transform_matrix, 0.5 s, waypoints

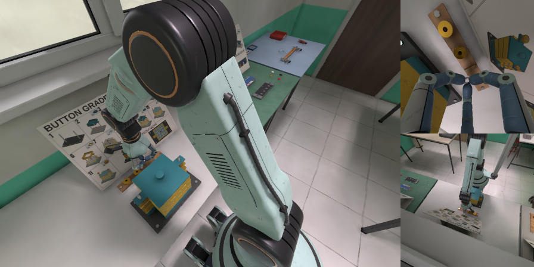R 417 30 56, -2 0 -100, 51 -86 -1, 9, tips 0 -13 133, 11 6 132, -10 6 133. Base. Camera 27 150 631, 41 -50 -77, -77 -63 0
matrix: 0.862 0.506 -0.022 0.417 0.507 -0.862 0.002 0.030 -0.018 -0.012 -1.000 0.056; gripper: 0.009; thumb: 0.000 -0.013 0.133; index: 0.011 0.006 0.132; middle: -0.010 0.006 0.133
base: 0.000 0.000 0.000

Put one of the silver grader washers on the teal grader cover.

matrix: 0.862 0.507 -0.012 0.338 0.507 -0.862 0.000 0.087 -0.011 -0.006 -1.000 0.174; gripper: 0.000; thumb: 0.000 -0.010 0.131; index: 0.008 0.004 0.130; middle: -0.006 0.003 0.129
